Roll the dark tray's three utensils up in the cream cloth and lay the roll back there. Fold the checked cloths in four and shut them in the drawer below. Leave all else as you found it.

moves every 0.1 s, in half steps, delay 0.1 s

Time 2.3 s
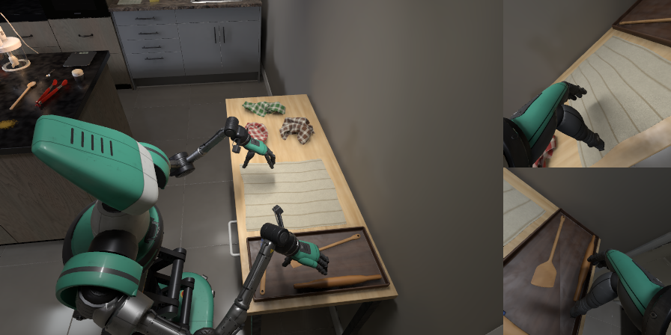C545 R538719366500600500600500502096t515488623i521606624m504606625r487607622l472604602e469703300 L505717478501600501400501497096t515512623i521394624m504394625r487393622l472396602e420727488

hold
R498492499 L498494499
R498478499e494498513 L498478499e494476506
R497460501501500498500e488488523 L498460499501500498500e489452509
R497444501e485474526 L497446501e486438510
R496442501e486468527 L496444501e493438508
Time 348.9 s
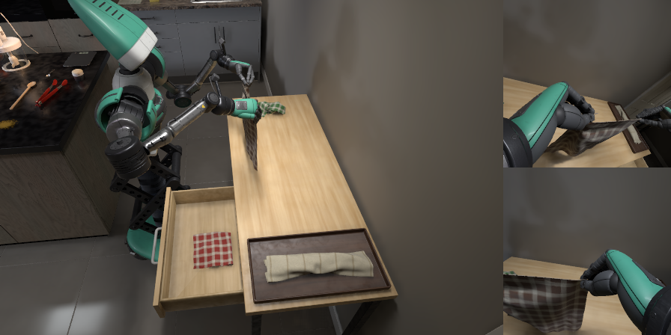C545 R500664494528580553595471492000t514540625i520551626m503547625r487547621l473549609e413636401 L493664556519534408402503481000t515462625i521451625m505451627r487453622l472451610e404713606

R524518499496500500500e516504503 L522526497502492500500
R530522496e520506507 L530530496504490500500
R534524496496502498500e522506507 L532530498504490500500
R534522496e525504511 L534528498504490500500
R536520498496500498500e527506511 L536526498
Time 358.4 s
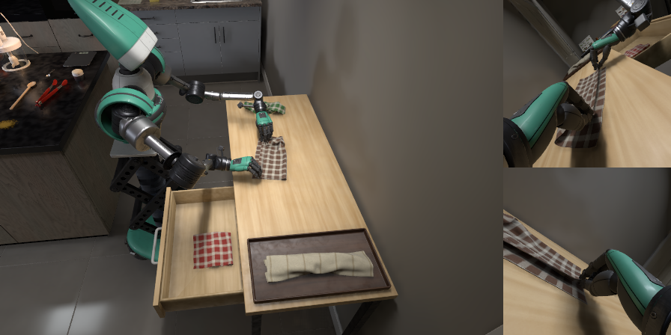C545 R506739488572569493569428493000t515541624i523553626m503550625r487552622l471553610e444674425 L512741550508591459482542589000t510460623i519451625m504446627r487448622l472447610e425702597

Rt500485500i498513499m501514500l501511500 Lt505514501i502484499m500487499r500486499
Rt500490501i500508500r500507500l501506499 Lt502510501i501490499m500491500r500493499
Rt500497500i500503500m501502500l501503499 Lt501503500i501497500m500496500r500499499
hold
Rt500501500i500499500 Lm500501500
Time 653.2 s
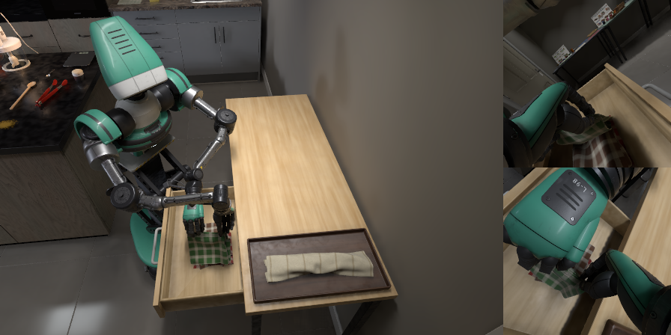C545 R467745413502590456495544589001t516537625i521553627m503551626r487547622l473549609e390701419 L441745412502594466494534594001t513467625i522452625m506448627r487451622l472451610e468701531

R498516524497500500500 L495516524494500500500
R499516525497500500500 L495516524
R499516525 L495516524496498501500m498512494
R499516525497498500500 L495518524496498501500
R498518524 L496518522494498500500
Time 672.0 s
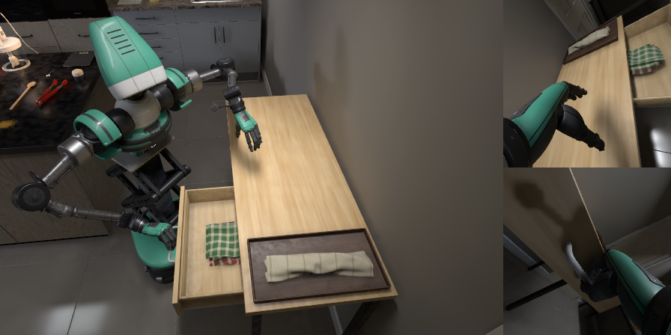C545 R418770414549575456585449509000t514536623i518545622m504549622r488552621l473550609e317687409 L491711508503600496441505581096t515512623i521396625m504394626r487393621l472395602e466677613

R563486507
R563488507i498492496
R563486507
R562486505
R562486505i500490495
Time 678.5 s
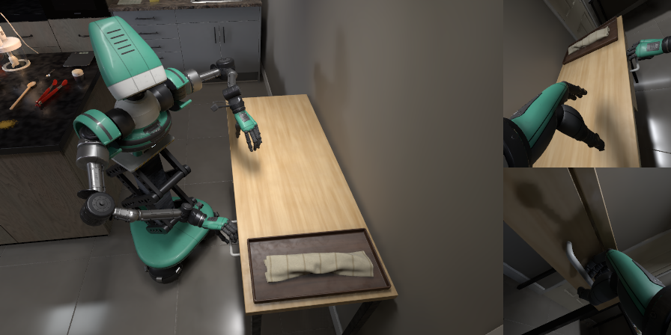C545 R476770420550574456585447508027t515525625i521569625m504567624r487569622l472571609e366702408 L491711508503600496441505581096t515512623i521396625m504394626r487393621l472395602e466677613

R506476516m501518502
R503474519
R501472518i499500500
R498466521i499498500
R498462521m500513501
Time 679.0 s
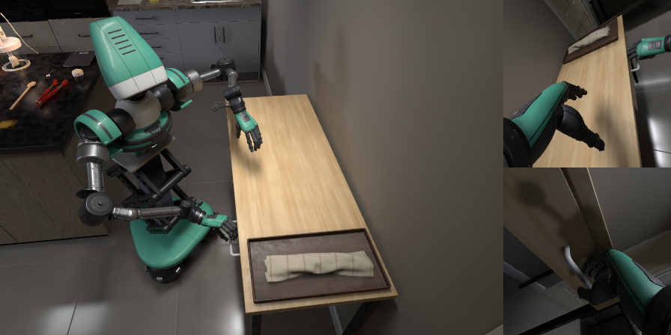C545 R475768422549575456585449507031t515525624i522571625m504571626r487569622l472571609e365700407 L492711508503600497441505581096t515512623i521396625m504394626r487393621l472395602e466678613

R498466518i500498500
R498480513m500508500
R500488508m500506500
R501492504m500504500
Rm500503501
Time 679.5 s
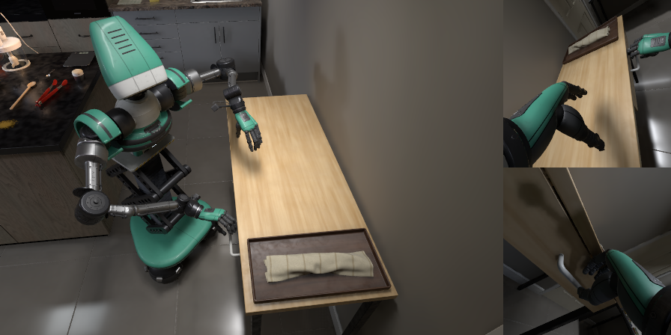C545 R473762425550575456585448508032t515525624i521569625m504575626r487569622l472571609e364698406 L492711508503600496441505581096t515512623i521396625m504394626r487393621l472395602e466677613

Rm500502501
Rm500500501
R500498503t500495500i500504500m500504500r500504500l500505500
R490498501t500490500i500510500m500511499r500510500l500510500
R476496500500502500500t500485500i500515500m500517499r500515500l500515500
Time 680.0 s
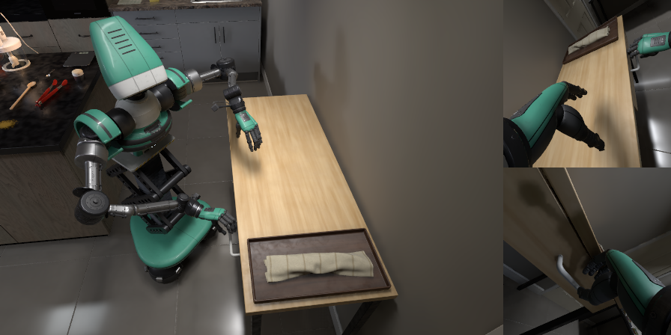C545 R473761426550575456585448508032t515525625i521569625m504574626r487570622l472572609e364697406 L492711508503600496441505581096t515512623i521396625m504394626r487393621l472395602e466677613

R462494500500504500500t500482500i500517500m500522498r500517500l501513500
R453492500500504497500t500481500i500518500m500516499r500516500l501513498
R450490499500504497500t500482500i500516500m500512500r500515499l501512496
R450490499500506497500t500483498i500517498m500510500r500518500l500511495
R452490501t500489498m500507500l500508496
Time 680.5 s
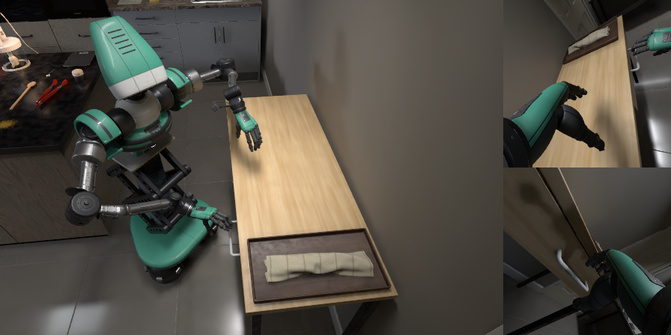C545 R464759425550574454585447506083t515499625i521594626m504600625r487593622l473593608e356697404 L492711508503600496441505581096t515512623i521396625m504394626r487393621l472395602e466677613

R452490501501506499500m500504500l499507496e463488496
R452490498501506499500i500502500l499506497
R452488498500506497500t500499500l499506497
R450488499500506497500
R452488501500508497500
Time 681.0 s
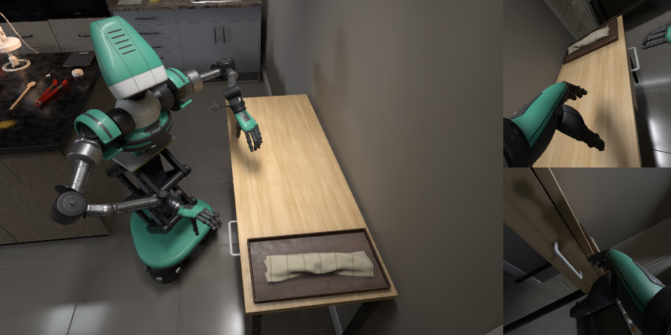C545 R451757425549573452584445502096t515488623i521606624m504606625r487607622l472602604e345694403 L492711508503600496441505581096t515512623i521396625m504394626r487393621l472395602e466678613

R452488501502508496500l500501499
R455488501502506496500
R463490501501504499500
R476492500500504500500
R489496500
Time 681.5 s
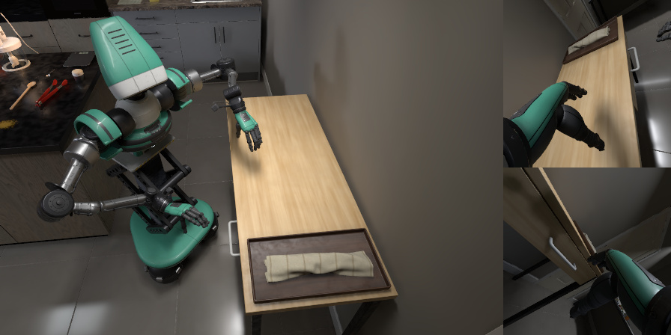C545 R439754425548572450582443496096t515488623i521606624m504606625r487607622l473601604e335693404 L492711508503600496441505581096t515512623i521396625m504394626r487393621l472395602e466678613

hold
hold
hold
hold
hold
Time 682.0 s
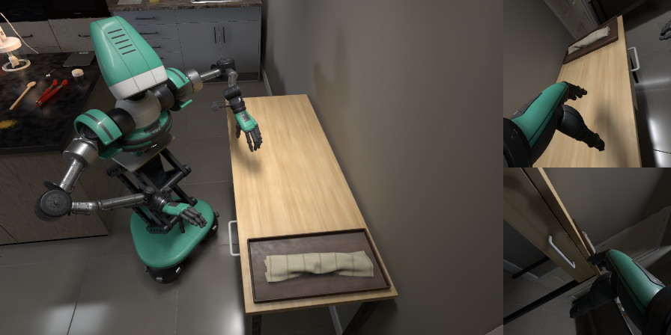C545 R438754425547572450582443495096t515488623i521606624m504606625r487607622l473601604e334693404 L492711508503600496441505581096t515512623i521396625m504394626r487393621l472395602e466678613

hold
hold
hold
hold
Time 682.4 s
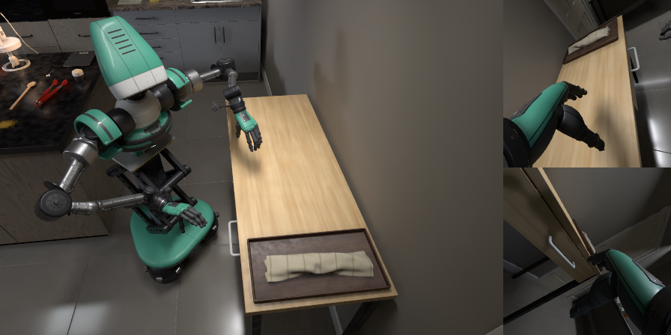C545 R438753425547572450582443496096t515488623i521606624m504606625r487607622l473601604e334693404 L492711508503600496441505581096t515512623i521396625m504394626r487393621l472395602e466678613

hold
hold
hold
hold
hold
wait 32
done
